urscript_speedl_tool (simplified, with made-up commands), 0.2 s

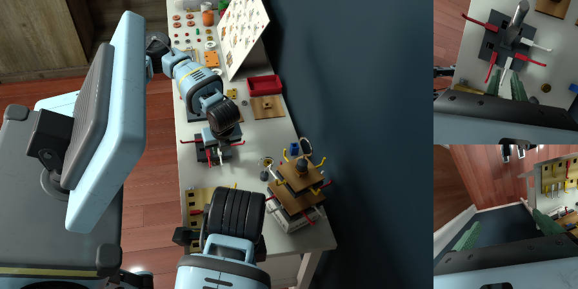R 13 655 266, 0 100 0, -13 0 99, 110. L -20 896 772, -6 96 26, 97 0 25, 23. Base. Camera 1837, -3 75 66, 100 3 0

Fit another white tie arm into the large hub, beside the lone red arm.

right: speedl(in_tool([0.000, 0.000, 0.000, 0.00, 0.00, 0.00]), a=5)
right: rq_move(0)
left: speedl(in_tool([-0.112, -0.026, -0.031, 0.18, -0.15, -0.69]), a=5)
left: rq_move(202)
set_base([0.000, 0.000, 0.00])
